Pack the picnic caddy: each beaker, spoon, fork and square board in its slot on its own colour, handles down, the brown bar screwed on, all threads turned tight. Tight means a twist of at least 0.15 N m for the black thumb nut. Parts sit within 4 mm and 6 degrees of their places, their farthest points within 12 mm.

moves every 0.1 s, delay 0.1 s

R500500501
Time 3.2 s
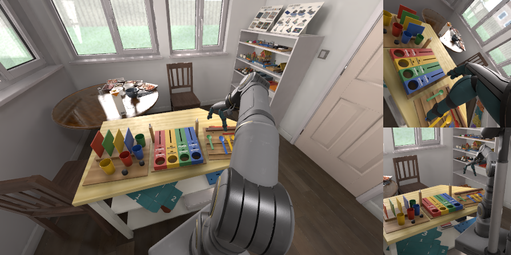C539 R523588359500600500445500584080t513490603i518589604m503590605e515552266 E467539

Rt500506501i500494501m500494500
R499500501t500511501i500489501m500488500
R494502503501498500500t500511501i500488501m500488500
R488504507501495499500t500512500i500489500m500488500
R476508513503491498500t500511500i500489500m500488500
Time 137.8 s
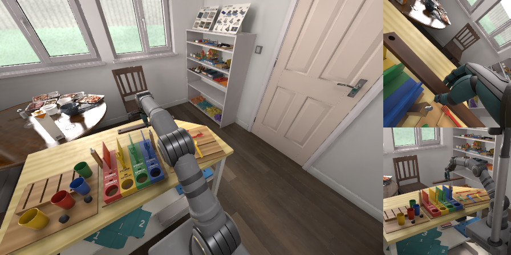C539 R431618395502600495455505589023t514518606i518554604m504554604e487572310 E467539

R452493460502499501500
R453494459
R455494459503500502500
R463496465
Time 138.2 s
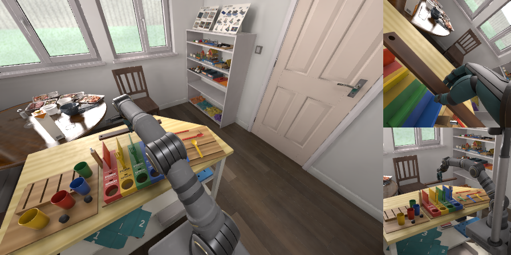C539 R415616382501600498454503589023t514518606i518554604m504554604e482571303 E467539

R472497472502500502500
R484498483
R492499491
hold
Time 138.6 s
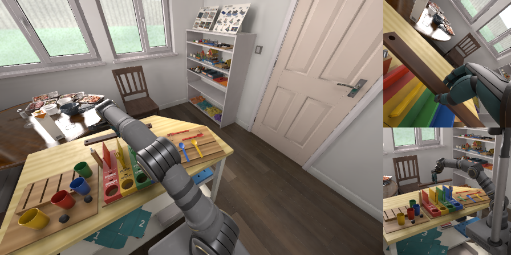C539 R410616383500600500453500588023t514518606i518554604m504554604e482571308 E467539

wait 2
R501499501
hold
R501501501499499499500
R501504502498499498500
R500509503496498498500
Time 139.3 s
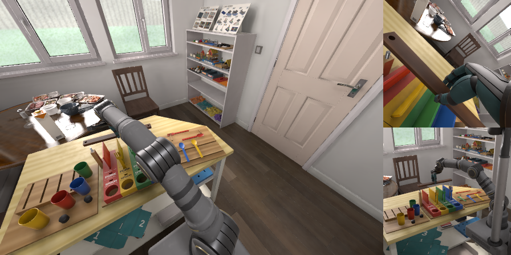C539 R407616374500600499454501589023t514518606i518554604m504554604e479571299 E467539

R499514504495498497500
R500516503496498498500
R501515502
R501511501
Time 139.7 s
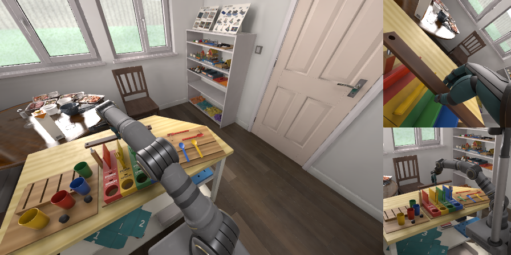C539 R409621383503600494451506587023t514518606i518554604m504554604e480574311 E467539

R500507500
R500504500
hold
hold
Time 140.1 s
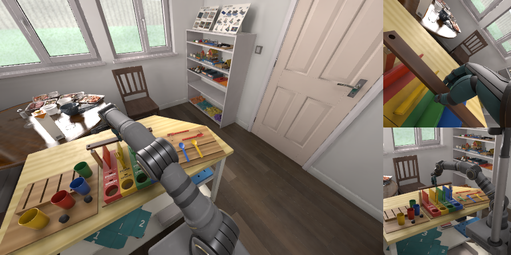C539 R407623375503600494452507587023t514518606i518554604m504554604e477574302 E467539

hold
hold
hold
R501499501
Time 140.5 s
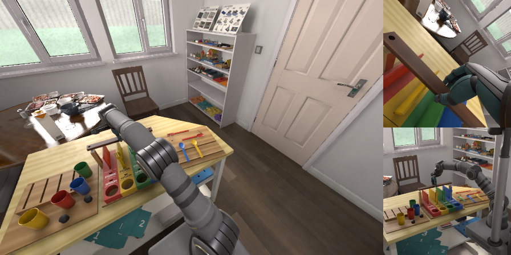C539 R407623375503600494452507587023t514518606i518554604m504554604e477574302 E467539

R502499501
hold
hold
hold
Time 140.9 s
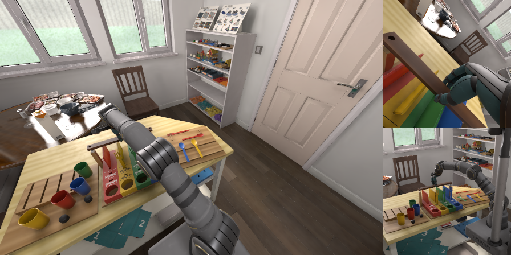C539 R407623375503600494452507587023t514518606i518554604m504554604e478573302 E467539

hold
R501501500
R501504500
R501508500
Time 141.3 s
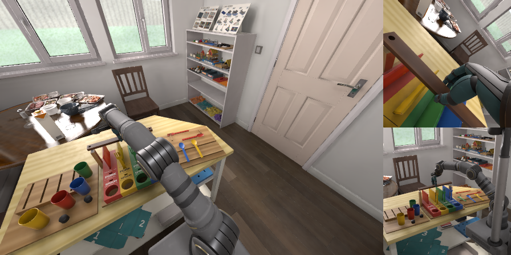C539 R407624375503600494452507587023t514518606i518554604m504554604e478573302 E467539

R500512501
R500512501
R500509501
R501504500
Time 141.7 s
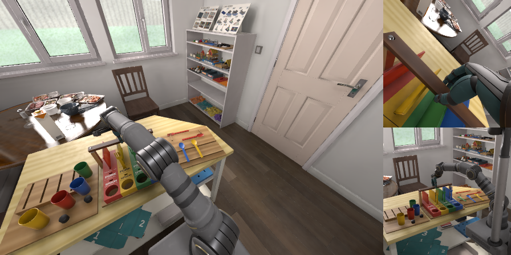C539 R409628383503600494451507587023t514518606i518554604m504554604e480574311 E467539

hold
hold
hold
Rt498489499i500511500m500512500
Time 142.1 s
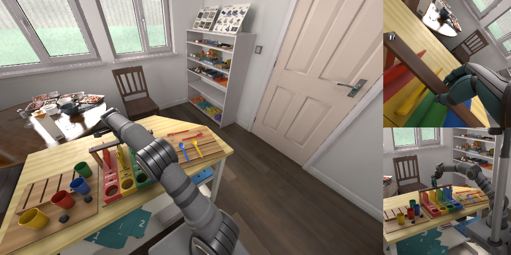C539 R407628375503600494452507587023t514518606i518554604m504553604e477574302 E467539

Rt497484498i499511499m501511498
Rt498485498i499510498m501510497
Rt499494499i500506500m500506500
Rt500506500i501500501m499501502
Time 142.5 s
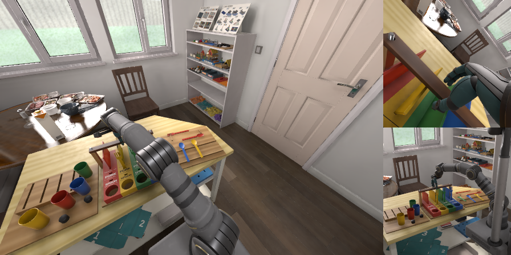C539 R409629383503600494451507587047t511504604i517564603m505564602e480574311 E467539

Rt501510500i501498502m499498503
Rt501510500
hold
Rt500504500
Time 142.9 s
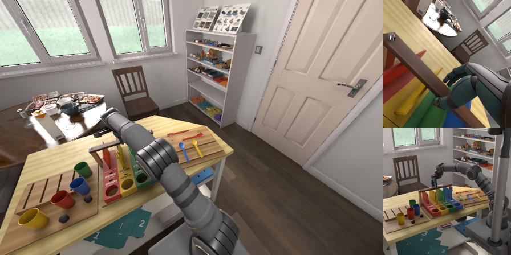C539 R407628375503600494452507587036t512514604i518563605m504563605e477574302 E467539

hold
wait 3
R501498501
R501492501
R502485501500501500500
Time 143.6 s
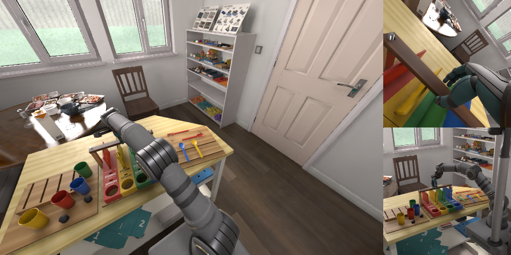C539 R407628375503600494452507587033t512516605i518562605m504563605e477574302 E467539

R507479504500504499500
R513477508500508499500
R522482514500513499500
R530488518500517499500
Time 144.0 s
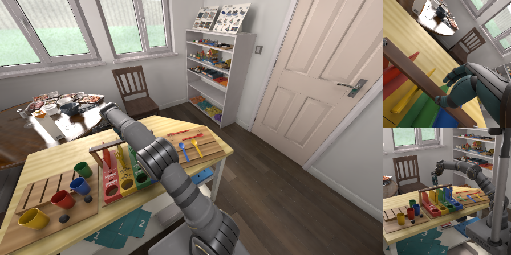C539 R412622385504600494456507590033t512516605i518562605m504562605e481574311 E467539

R536493520500521498500
R538495519500522498500
R539495518500523498500
R540496517501522498500
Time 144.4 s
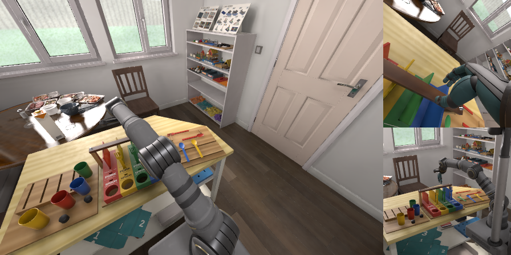C539 R423619384504600493482508598033t512516605i518562605m504562605e479572302 E467539

R540496515501523498500
R541498513501523498500
R541500512500523498500
R541504510500522498500
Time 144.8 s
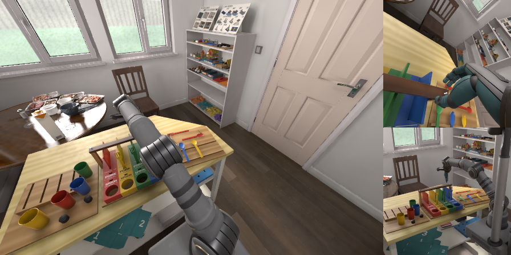C539 R438619397504600493508507599033t512516605i518562605m504562605e484571310 E467539

R541510508500522497500
R541514506501522497500
R540518504501523498500
R540520503501523498500
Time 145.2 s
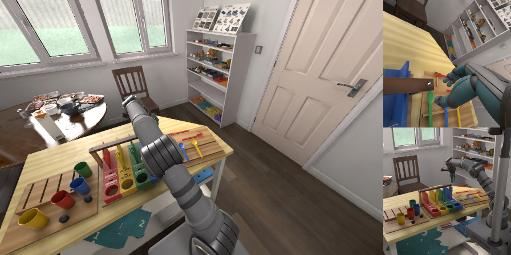C539 R450622399505600492531506595033t512516605i518562605m504562605e484571310 E467539

R539521502500523498500
R539521500500522498500
R538522498500522498500
R538521496500522498500
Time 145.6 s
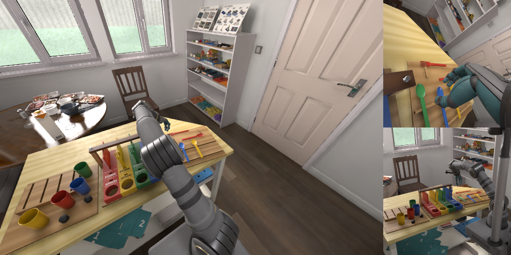C539 R463629391504600491558505581033t512516605i518562605m504562605e481570301 E467539

R538521495500523497500
R537521494500523498500
R536521493501523498500e494505502
R534522491501522498500
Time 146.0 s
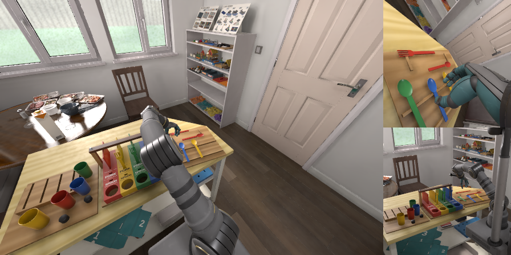C539 R478637397504599490577503564033t512516605i518562605m504562605e483572311 E467539

R533521490500522498500
R531520489500521498500
R526517491500518498500
R519513492500514498500
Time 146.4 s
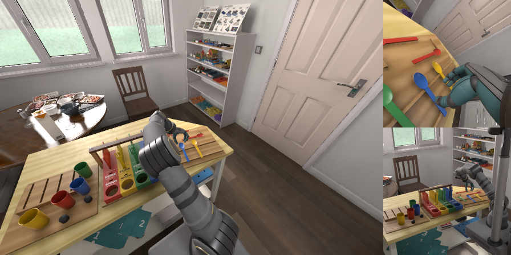C539 R488645394504599490590501543033t512516605i518562605m504562605e482574312 E467539

R511507496
R506504498
R502501499500501500500
R501500500
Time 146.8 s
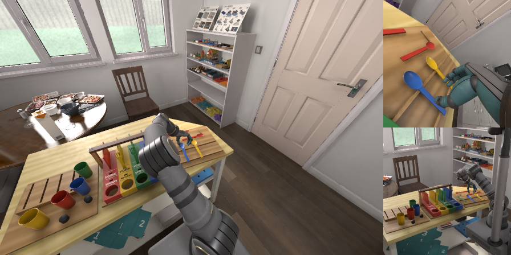C539 R491647393504599490593500536033t512516605i518562605m504562605e481574313 E467539

hold
hold
R500506500t500502500i500498500m500498500
R500513499501500500500t501502500i500499500m500500501
R500523498t501506499i500497500m500499500
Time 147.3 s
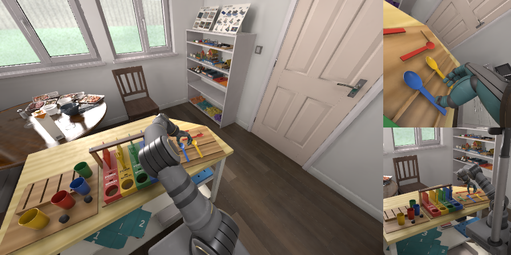C539 R491647392504599490593500536032t512517605i518562605m504562605e481574313 E467539

R499529498502500501500t500503500i500497500m500497500
R499531499t500504500m500498500
R500527500t500500501i500499500
R500519500t500502500i500498500m500499500
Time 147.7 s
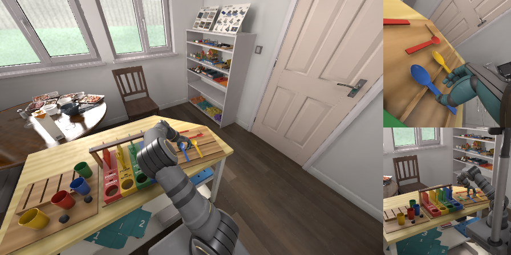C539 R490658392503600492593500536025t513521605i518559605m504560605e479578314 E467539

R501512500500499500500t500499500i500500501
R500506500
Rm500499500
Ri500500499
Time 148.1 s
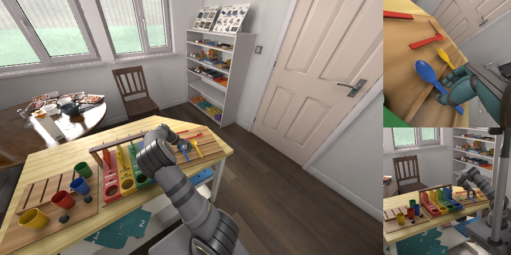C539 R491661392504600492593500537025t513520605i518559606m504559605e478579315 E467539

Ri500500499
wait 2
Rt500506500i501497500m500496500
hold
Rt500506500i500497500
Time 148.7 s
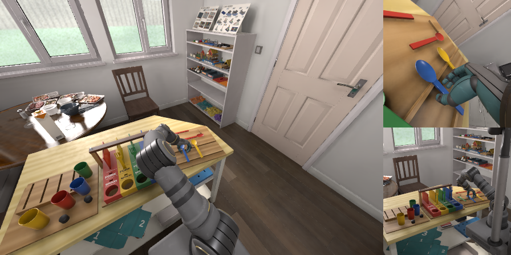C539 R490661392503600492593500537020t513524605i518557605m504556605e478579315 E467539

Rt501506500i500497500m500496500
Ri500497500m500496500
Ri500497500m500496500
Ri500497500m500497500
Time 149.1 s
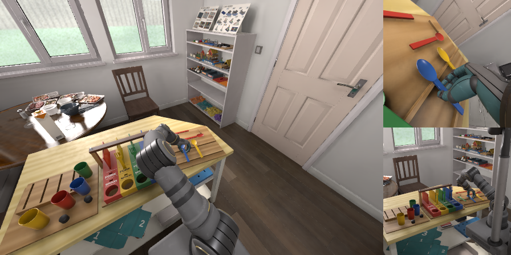C539 R490661392503600492593500537012t513528605i518554605m504553605e478579315 E467539

Rt500503499i499497500m499496500
Rt500504499i499497500m499496500
Rt500505498i499497500m499495499
Rt499507498i500497500m500495498
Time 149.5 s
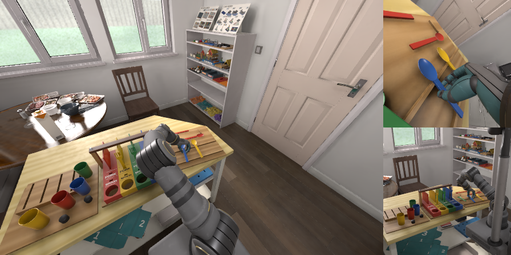C539 R490661392503600492593500537010t514528605i518552606m503550606e478579315 E467539

Ri500497500m501496498
Rt499509498m501498498
hold
hold
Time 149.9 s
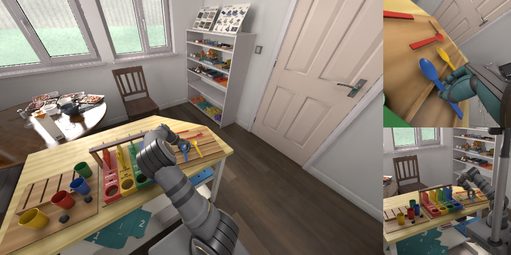C539 R490661392503600492593500537009t513529605i518552606m503550606e478579315 E467539

hold
R500501500
hold
hold
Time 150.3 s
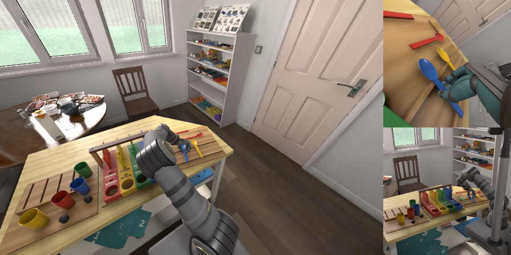C539 R490661392503600492593500537009t513530605i518552606m503551605e478579315 E467539

Re504498503
Re513493507
R501501500e521490511
Rt498500499m501498499e526489513
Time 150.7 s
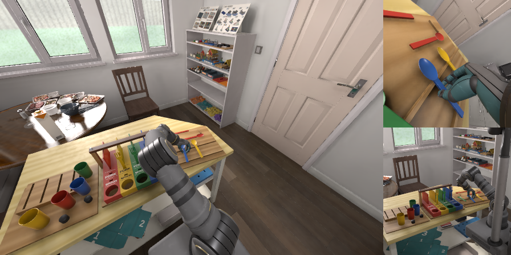C539 R490661392504600492593500537009t513530605i518552606m503551605e481577316 E467539

Re528491514
Rm501497500e528492514
Rt498503499m500496500e528494515
Rt499505499e528496515
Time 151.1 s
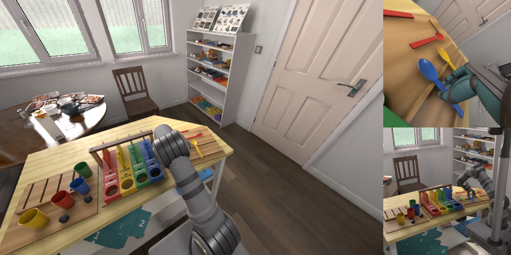C539 R491661392504600492593500537010t512527604i518551606m504550605e488575320 E467539

Rt499507499e528498515
Re528500515
Re526502514
R500499501
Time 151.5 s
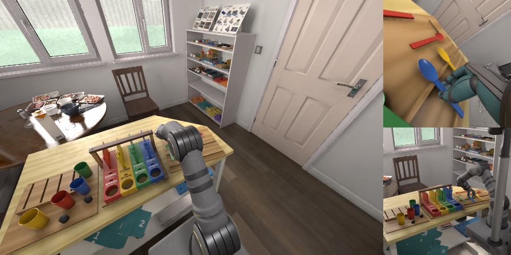C539 R490661392504600492593500537010t512528605i518551606m504550606e497574324 E467539

R500498501
R500495501t500504499m500501499
R500489500t500505498m499503499
R499480500500499501500i500497499m499504500
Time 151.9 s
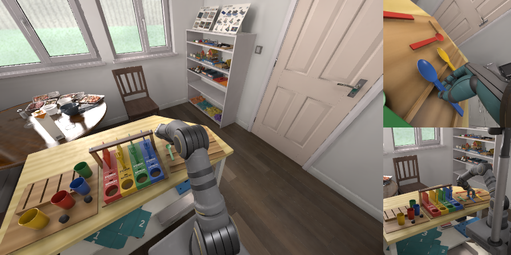C539 R488659383503600492593500536010t511528605i518551606m503552606e499573317 E467539

R495471499500498503500t500506498m499501499
R486464498501494506500t501506498m500497499
R477460497502491510500t502507498m501494498
R468459496503487514500
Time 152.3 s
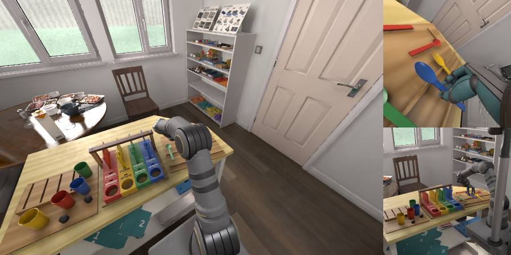C539 R485650383500600492592503540010t511530604i518552606m503553605e500570314 E467539

R463459495503485516500
R460460493504484518500t500501501e513482477
R458460492504484518500e513484478
R458460491505484518500t500502500
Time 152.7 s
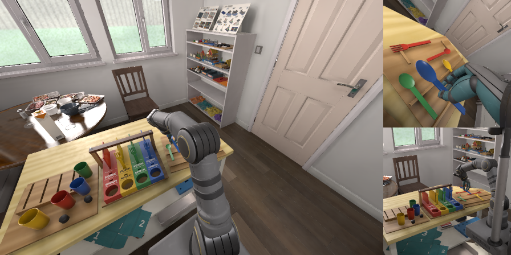C539 R473636389480598495579519558010t511527605i518551606m504551605e507562313 E467539

R457460490506485518500t501505499
R458463489506485519500
R458465488507486519500t501505498i500497499
R458468487507486519500
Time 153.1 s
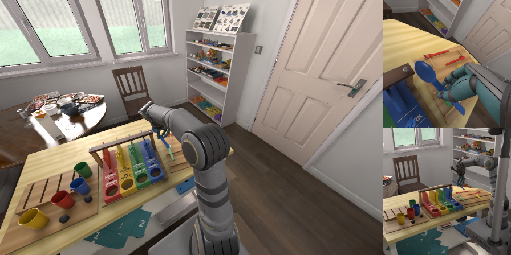C539 R459624386463593496565529571010t512527606i518550606m504550605e509559308 E467539

R458469487508487519500
R459471486508488520500
R460472486509489520500
R462475485510489520500
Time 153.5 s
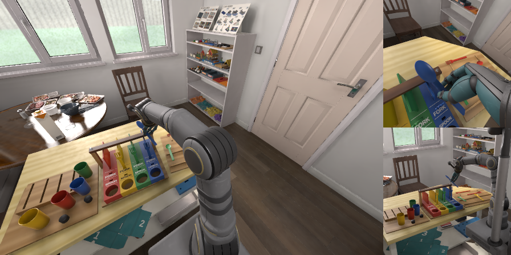C539 R445613381443582497546534582010t512527605i518550606m504550605e511556301 E467539

R463477485511490520500
R466480485511492520500
R468481485511493521500
R471484485511494521500
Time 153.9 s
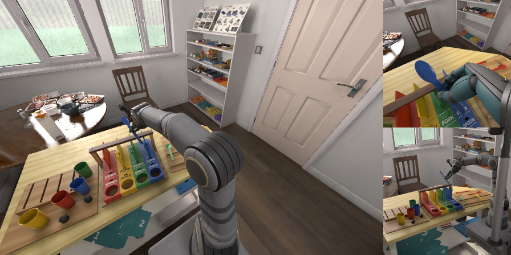C539 R431605376426567499529532590010t512527605i518550606m504550605e512554295 E467539

R473486485512495521500
R476490486513497521500
R479493487513499521500
R485497489513502520500
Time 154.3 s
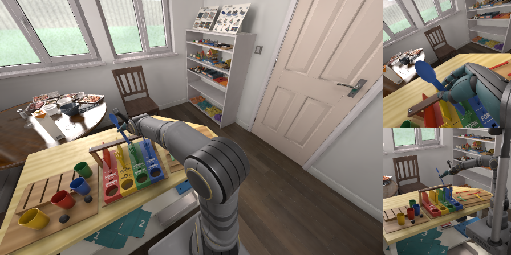C539 R421600370411545504516523596010t512527605i518550606m504550605e512553289 E467539

R489499490513503520500
R494502492512505520500
R497503493512507520500e500501512
R503504495511510519500e500502516
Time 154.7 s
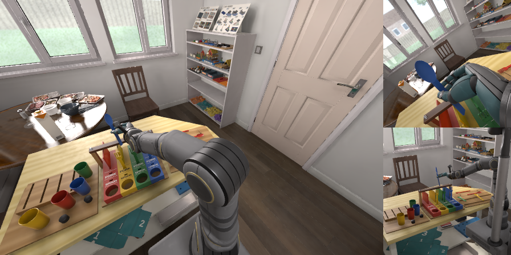C539 R418600367403522513516512598010t512527605i518550606m504550605e512553290 E467539

R509503498510513517500e500503519
R514503499509516515500e498504518
R518503501508518513500e496504518
R521503501507520511500e495505515
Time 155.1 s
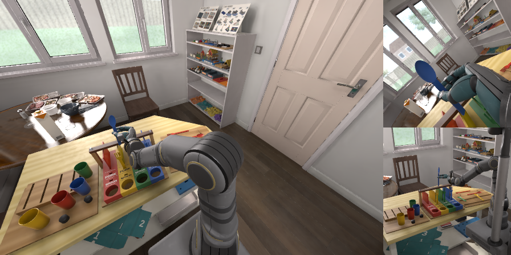C539 R421600367404503528529507596010t512527605i518550606m504550605e512554294 E467539

R524503502505521509500
R527502502503523506500
R528502501501523504500
R529502499500524501500
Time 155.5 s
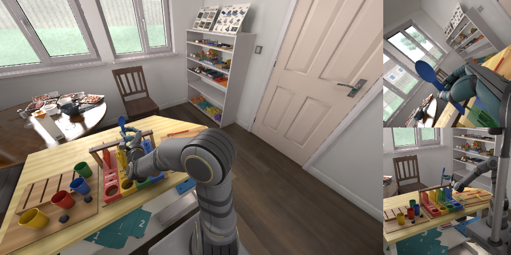C539 R430601368416492554554505584010t512527605i518550606m504550605e510555298 E467539

R529502498498524498500
R529503496496524496500
R528504494495523494500
R527509492494521492500
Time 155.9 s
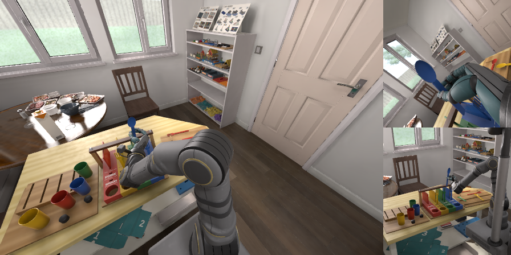C539 R441602368434497575575505566010t512527605i518550606m504550605e509555297 E467539

R525514491493520490500
R520517491494516491500
R515517493495512493500
R509512496497508496500
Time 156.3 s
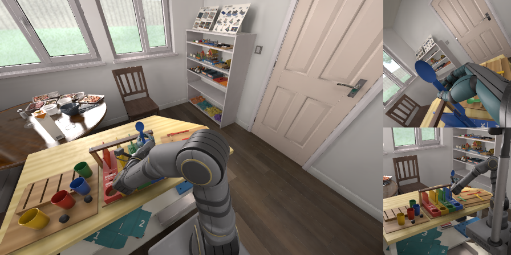C539 R448607365449507586586501551010t512527605i518550606m504550605e508555297 E467539

R505507498498504498500
hold
hold
hold
